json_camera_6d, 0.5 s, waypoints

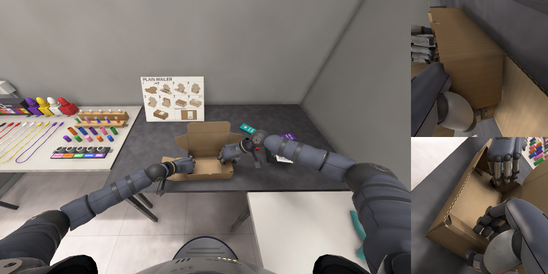R 117 133 712, -1 58 82, -100 1 -1, 27, tips 16 26 123, 21 66 124, 4 70 124, -12 68 121, -27 72 109. L -91 139 742, 4 -15 99, -99 -10 3, 0, tips 10 -37 124, 21 -49 125, 5 -49 124, -12 -48 121, -27 -49 110. Base. Head 0 48. Camera 672, 0 -67 -74
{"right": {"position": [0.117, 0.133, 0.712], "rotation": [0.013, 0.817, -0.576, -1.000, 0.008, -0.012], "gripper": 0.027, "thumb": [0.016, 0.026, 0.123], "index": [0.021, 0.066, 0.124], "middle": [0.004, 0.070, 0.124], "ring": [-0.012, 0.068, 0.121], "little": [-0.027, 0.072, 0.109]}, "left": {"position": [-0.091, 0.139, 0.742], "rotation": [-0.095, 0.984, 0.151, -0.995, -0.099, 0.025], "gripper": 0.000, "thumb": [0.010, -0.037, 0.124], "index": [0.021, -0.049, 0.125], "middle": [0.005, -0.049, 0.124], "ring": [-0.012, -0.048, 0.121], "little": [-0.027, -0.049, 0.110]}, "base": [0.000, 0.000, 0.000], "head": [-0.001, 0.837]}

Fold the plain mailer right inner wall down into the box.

{"right": {"position": [0.123, 0.132, 0.740], "rotation": [0.088, 0.939, -0.333, -0.993, 0.056, -0.103], "gripper": 0.000, "thumb": [0.017, 0.054, 0.113], "index": [0.020, 0.048, 0.119], "middle": [0.004, 0.059, 0.122], "ring": [-0.012, 0.063, 0.120], "little": [-0.027, 0.064, 0.109]}, "left": {"position": [-0.094, 0.149, 0.751], "rotation": [-0.103, 0.984, 0.146, -0.994, -0.108, 0.026], "gripper": 0.000, "thumb": [0.018, -0.071, 0.107], "index": [0.019, -0.030, 0.115], "middle": [0.005, -0.042, 0.120], "ring": [-0.011, -0.044, 0.120], "little": [-0.027, -0.049, 0.110]}, "base": [0.000, 0.000, 0.000], "head": [-0.001, 0.837]}
